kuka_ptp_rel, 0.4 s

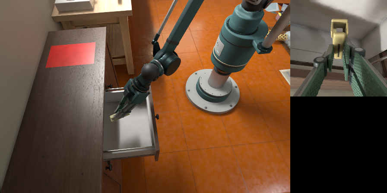R joints -35 44 143 -11 53 19, 901 547 759, 58 22 -78, -34 94 0, 20. Torso joints 57. Camera 782 995 1617, -3 -53 -85, -100 10 -2

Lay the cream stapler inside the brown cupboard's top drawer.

PTP_REL {A1 1.97, A2 8.27, A3 1.52, A4 1.46, A5 -0.36, A6 -2.42}
GRIP(0.0)
